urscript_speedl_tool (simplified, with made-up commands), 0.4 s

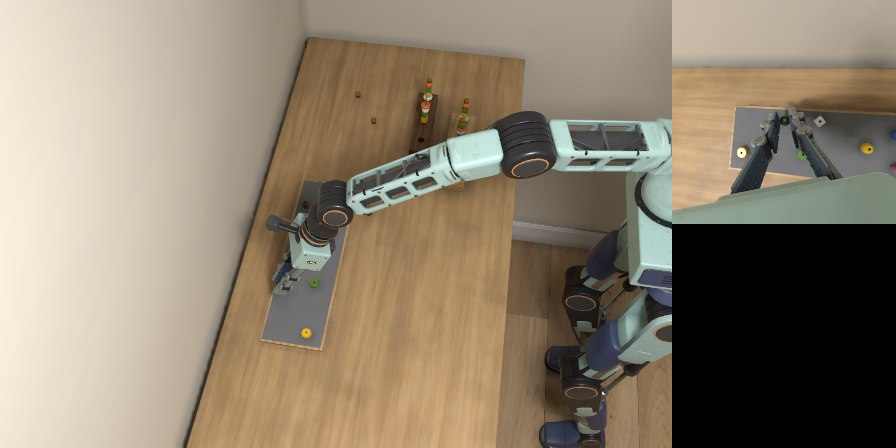R -162 1407 815, -44 90 -5, -11 1 99, 17. Base. Camera 1468, -3 83 56, 100 3 0

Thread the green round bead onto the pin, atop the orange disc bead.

speedl(in_tool([-0.090, 0.154, -0.119, -0.21, 0.00, 0.47]), a=5)
rq_move(227)
set_base([0.000, 0.000, 0.000])
